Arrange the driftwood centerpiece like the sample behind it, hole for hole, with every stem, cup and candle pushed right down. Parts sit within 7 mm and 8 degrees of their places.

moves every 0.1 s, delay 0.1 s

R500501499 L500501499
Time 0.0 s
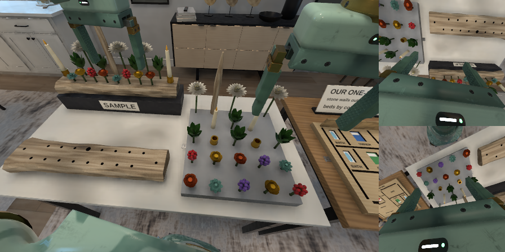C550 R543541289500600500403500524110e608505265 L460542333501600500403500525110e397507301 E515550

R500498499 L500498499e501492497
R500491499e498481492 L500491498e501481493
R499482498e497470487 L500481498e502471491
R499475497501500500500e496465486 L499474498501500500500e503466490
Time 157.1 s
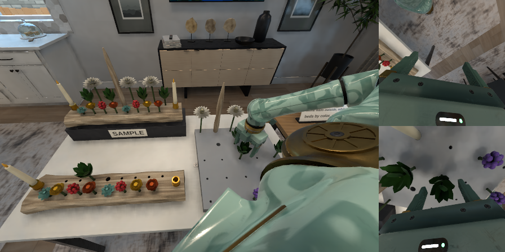C544 R563632347502600499556499417076e609535315 L376576208500600500428500431110e395539140 E457544

hold
hold
hold
R501497500
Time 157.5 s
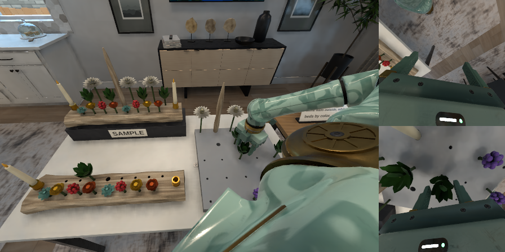C544 R563632347502600499556499417051e609535315 L376576208500600500428500431110e395539140 E457544

R501491500
R500483500e507495489
R499476500e508496486
R497470500
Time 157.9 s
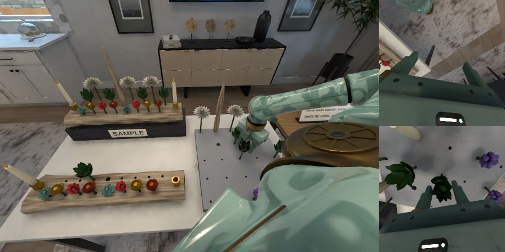C544 R563627347502600500556499417047e611533311 L376576208500600500428500431110e395539140 E457544

R492466498500500500494
R480469495
R463480491
R449491488
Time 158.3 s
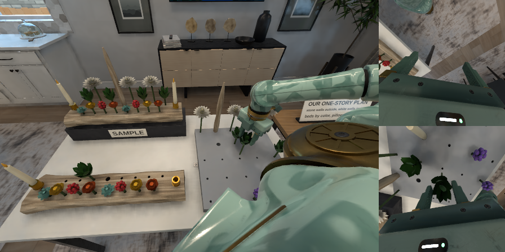C544 R558613346502600500556499417046e611531312 L376576208500600501428500431110e395539140 E457544

R444497487
R444499487
R445500486
R444499486
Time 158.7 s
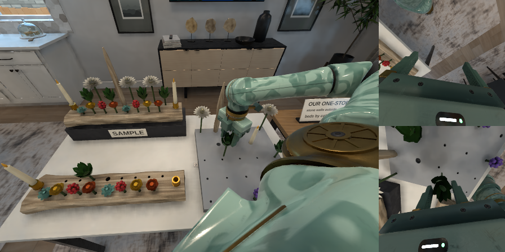C544 R535611341502600500556499417046e600540327 L376576208500600500428500431110e395539140 E457544

R444499487e455525535
R444499487
R445499487
R445500486
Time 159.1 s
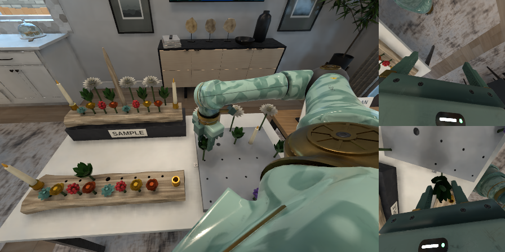C544 R509611336502600501556499417046e579551341 L376576208500600500428500431110e395539140 E457544

R445500487
R444499487
R445499486
R445499486
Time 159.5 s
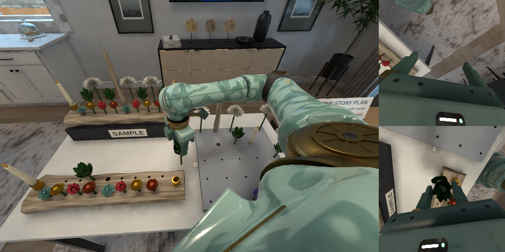C544 R488610331502600501556500417046e554556347 L376576208500600500428500431110e395539140 E457544

R445499487
R445499487
R445499487
R446500487
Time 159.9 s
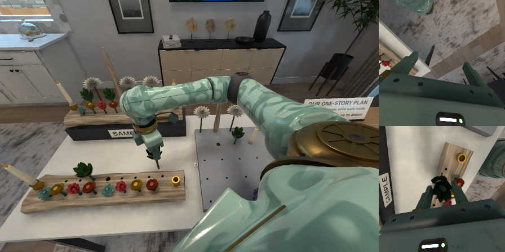C544 R465610326502600501556500417046e530557346 L376576208500600500428500431110e395539140 E457544

R448501488
R459504491
R476509495
R491511498
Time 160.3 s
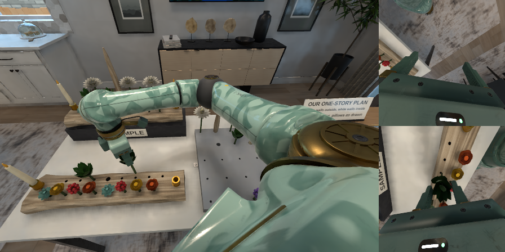C544 R446610322502600502556500417046e514558341 L376576208500600500428500431110e395539140 E457544

R498507500
R500503501
hold
hold
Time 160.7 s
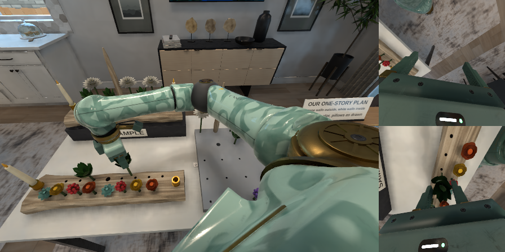C544 R445613321501600502556501417046e513559340 L376576208500600500428500431110e395539140 E457544

R504506502
R506512504
R505515503
R502515501
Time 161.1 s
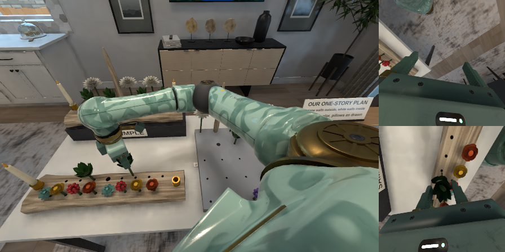C544 R446616322501600501556501417046e515561340 L376576208500600500428500431110e395539140 E457544

R501516500
R500518500
R500518500
R500518500
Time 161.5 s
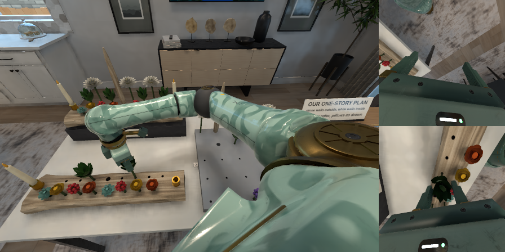C544 R446623322501600501556500417046e515565339 L376576208500600500428500431110e395539140 E457544

R500515500
R501512499
hold
R500503500
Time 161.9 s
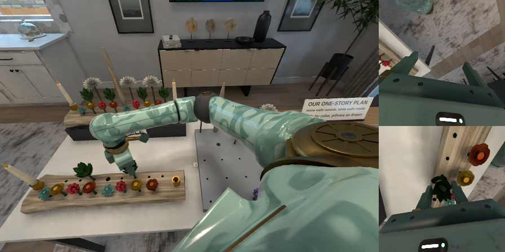C544 R446627322501600501556500417046e515568338 L376576208500600500428500431110e395539140 E457544

hold
hold
R501502500500500500526
hold
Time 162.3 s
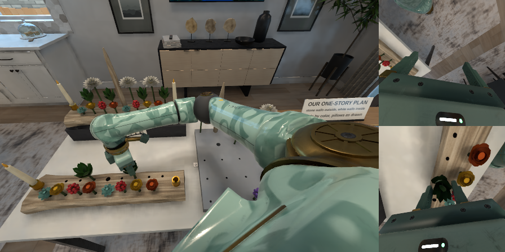C544 R446627322501600501556500417047e515568338 L376576208500600501428500431110e395539140 E457544

hold
hold
R500499500
R500493500
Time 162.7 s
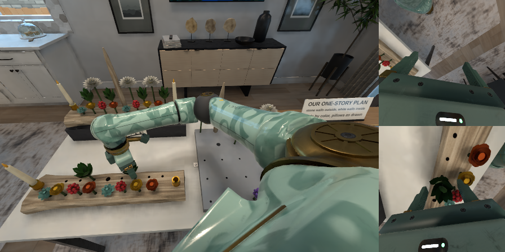C544 R446628322501600501556500417072e515568338 L376576208500600500428500431110e395539140 E457544

R500485500e500492503
R500472500
R503464501
R518468503
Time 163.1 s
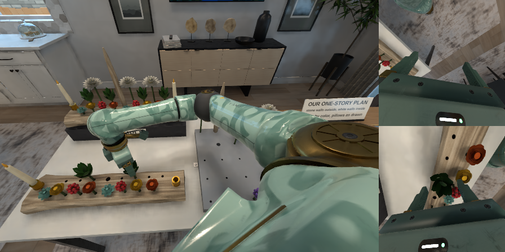C544 R446619322501600501556501417072e515562340 L376576208500600500428500431110e395539140 E457544

R535479506499501500500
R549491509499502500500
R555498510
R557503510500502499500
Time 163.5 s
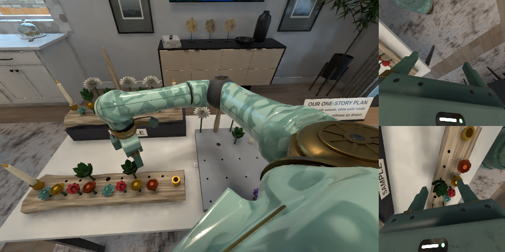C544 R461611325500600501555501416072e532558346 L376576208500600501428500431110e395539140 E457544

R557503511500502499500
R557504511500502499500
R558504510
R558503510500502499500
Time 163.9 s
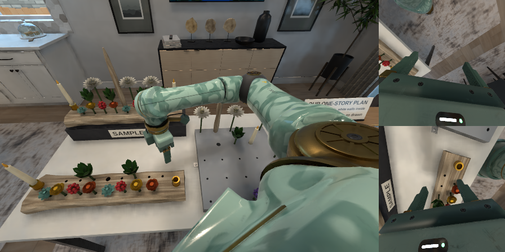C544 R487611330501600501553501415072e557556347 L376576208500600501428500431110e395539140 E457544

R558503510499502499504
R557503511499502499500
R557504511500502499500
R557503510500502500500
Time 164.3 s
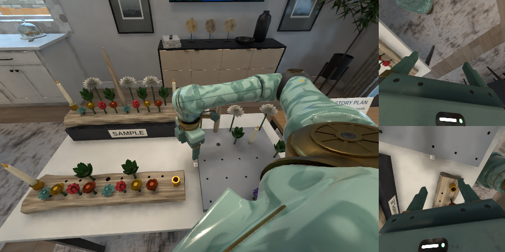C544 R511612334501600500550500413076e581550339 L376576208500600501428500431110e395539140 E457544

R557503510500502500500
R557503510
R557503510500502499500
R556503511
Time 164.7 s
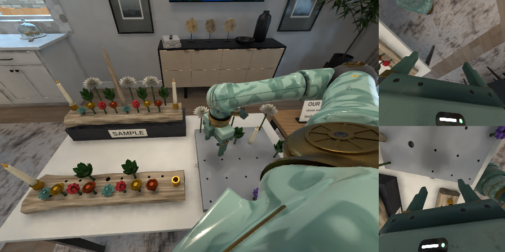C544 R531612337501600500548500412076e602539325 L376576208500600501428500431110e395539140 E457544

R556503511500502499500
R556502511
R557502510500502500500e522481459
R557503510500502500500e519486460
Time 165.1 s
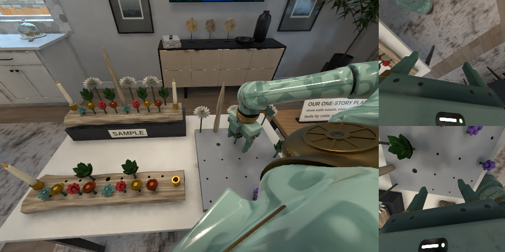C544 R555613341502600499546499411076e613529308 L376576208500600501428500431110e395539140 E457544

R556503510500502500500e514489465
R556503510e511491469
R556502511500501499500e509494473
R556502510500502499500e507497477
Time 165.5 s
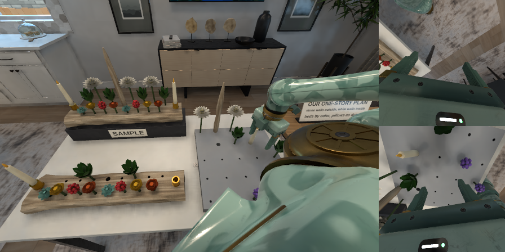C544 R578614345501600499544498410076e618526295 L376576208500600501428500431110e395539140 E457544

R556503510
R554503510501502500500
R549504509
R533509506500501499500
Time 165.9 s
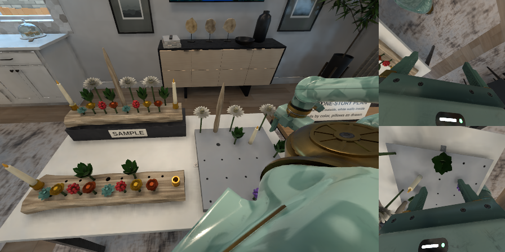C544 R601614349501600499541499409076e620526289 L376576208500600501428500431110e395539140 E457544

R517513503
R505510502
hold
hold
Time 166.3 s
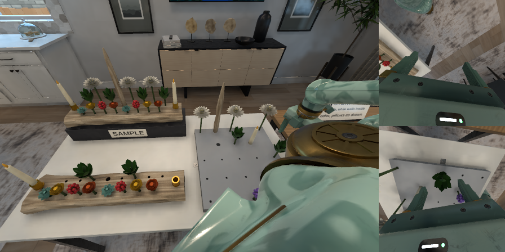C544 R608618350501600498541498409076e620528290 L376576208500600500428500431110e395539140 E457544

hold
R497515498e501507500
R494529497
R494533498
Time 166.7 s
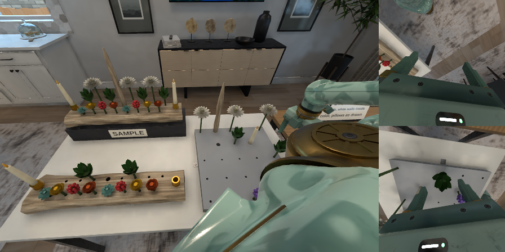C544 R606623349502600498541498409076e620531292 L376576208500600501428500431110e395539140 E457544

R497529499
R499520499501500500500
R499512499
R500506500
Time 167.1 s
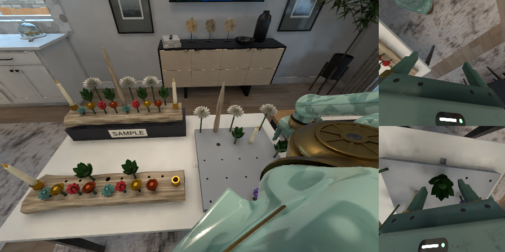C544 R606631349502600499541498409076e619533295 L376576208500600500428500431110e395539140 E457544

R500503500
hold
R500501500500500500466
hold
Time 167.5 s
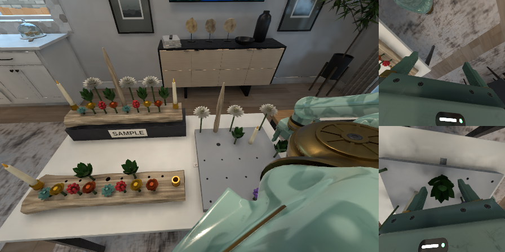C544 R605632349502600499541498409076e619533295 L376576208500600500428500431110e395539140 E457544

hold
hold
R500500500
R500494500
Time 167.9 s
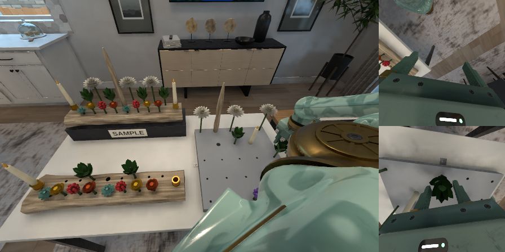C544 R605632349502600499541498409049e619533295 L376576208500600500428500431110e395539140 E457544

R500486500
R500478499
R499472499e503490485
R494467499500500500494
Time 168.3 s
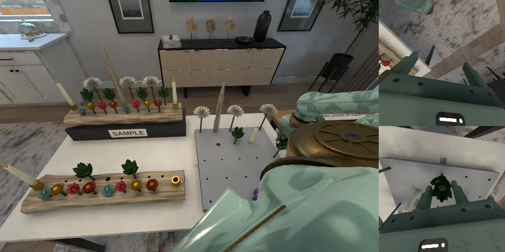C544 R605625349502600499541498409046e620530291 L376576208500600500428500431110e395539140 E457544

R485466499
R468475498
R451487497
R443496497e494498519
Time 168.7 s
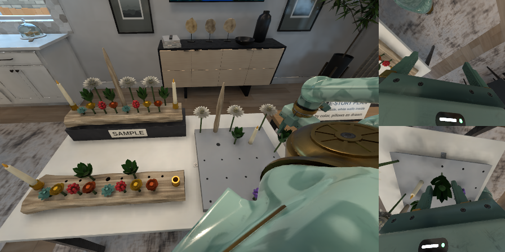C544 R593612349502600500541499409046e619525291 L376576208500600500428500431110e395539140 E457544

R441499496499500501500e493503523
R442500496e491505527
R442500495e489507531
R441500495e487510533
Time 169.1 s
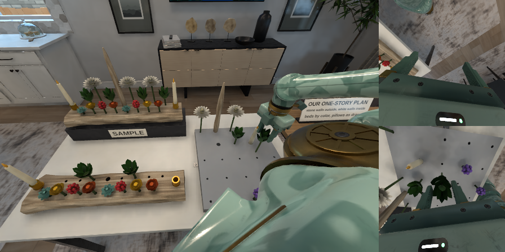C544 R572611348502600499541498409045e615527303 L376576208500600500428500431110e395539140 E457544

R441500494e483514536
R442500493
R443499492
R443499489
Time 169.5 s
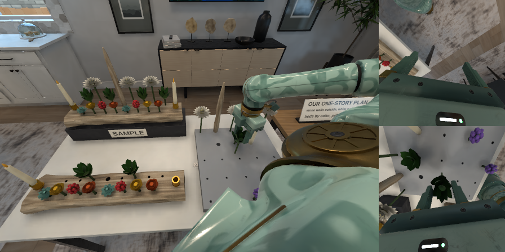C544 R545611345502600500541499409045e607534318 L376576208500600500428500431110e395539140 E457544

R443499488
R444500486
R444500484
R445500483
